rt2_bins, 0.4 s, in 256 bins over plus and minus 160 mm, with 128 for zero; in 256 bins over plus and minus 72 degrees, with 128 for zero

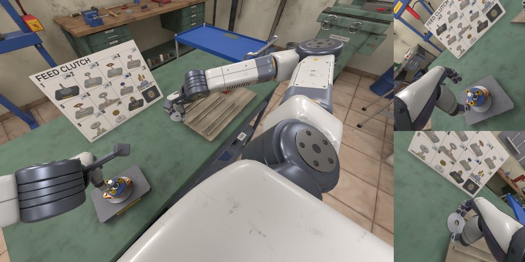R 458 -342 90, 1 0 -100, 100 -7 1, 50, tips 15 13 125, 24 78 126, 6 78 125, -10 43 56, -22 42 51. L 408 1 136, 2 3 -100, -99 14 -2, 64, tips 15 -7 124, 24 -86 125, 7 -87 126, -10 -41 66, -22 -39 59. Base. Camera 99 -58 549, 41 -47 -78, -75 -66 0

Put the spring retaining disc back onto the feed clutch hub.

0 134 203 138 128 128 125 161 128 128 128 128 128 128 128 128 128 128 128 128 128 128 128 175 173 113 127 129 145 123 128 126 128 128 129 128 128 132 128 128 128 128 128 128 128 128 128 128
